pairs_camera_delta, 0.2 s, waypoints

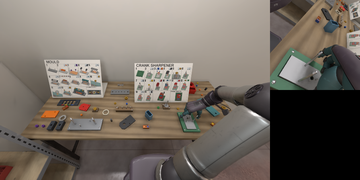R 356 180 661, -1 76 65, -100 -2 1, 71, tips 15 -12 123, 15 105 123, 6 43 74, -10 40 66, -21 39 60. Base. Head 0 45. Camera 1417, 0 -71 -71

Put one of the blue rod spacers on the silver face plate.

position x=+4 y=-16 z=-9 rotation rx=-0.6 ry=+4.1 rz=+4.2 grip=-26 thumb thumb_x=+0 thumb_y=+18 thumb_z=+2 index index_x=+0 index_y=-19 index_z=+2 middle middle_x=+0 middle_y=+0 middle_z=+1 ring ring_x=+0 ring_y=+0 ring_z=+0 little little_x=+0 little_y=+0 little_z=+0
